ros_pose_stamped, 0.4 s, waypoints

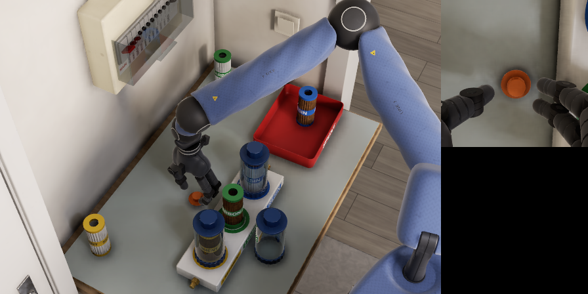R 702 115 918, -3 -2 -100, -92 -38 4, 53, tips 0 -38 176, 15 38 178, -15 36 178. Camera -287 648 2472, 54 -34 -77, -55 -84 -1
pose: {position: {x: 0.7021, y: 0.1146, z: 0.9178}, orientation: {x: 0.830, y: -0.557, z: -0.008, w: 0.017}}
gripper: {position: 0.0527}
thumb: {thumb_x: 0.0000, thumb_y: -0.0381, thumb_z: 0.1761}
index: {index_x: 0.0152, index_y: 0.0383, index_z: 0.1778}
middle: {middle_x: -0.0152, middle_y: 0.0360, middle_z: 0.1776}

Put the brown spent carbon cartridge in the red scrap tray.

pose: {position: {x: 0.6702, y: 0.1049, z: 1.0713}, orientation: {x: 0.709, y: -0.705, z: -0.012, w: 0.009}}
gripper: {position: 0.0661}
thumb: {thumb_x: 0.0000, thumb_y: -0.0446, thumb_z: 0.1763}
index: {index_x: 0.0152, index_y: 0.0435, index_z: 0.1775}
middle: {middle_x: -0.0152, middle_y: 0.0444, middle_z: 0.1774}
